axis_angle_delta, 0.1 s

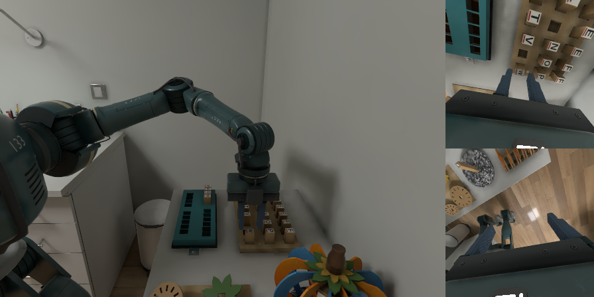R 373 -361 290, 0 0 -100, 0 -100 0, 110. L 522 227 54, 1 -1 -100, 97 25 0, 32. Base. Camera 564 -266 432, -20 91 -36, 97 22 1

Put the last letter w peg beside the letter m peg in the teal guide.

left position: 0.0 0.0 -0.5
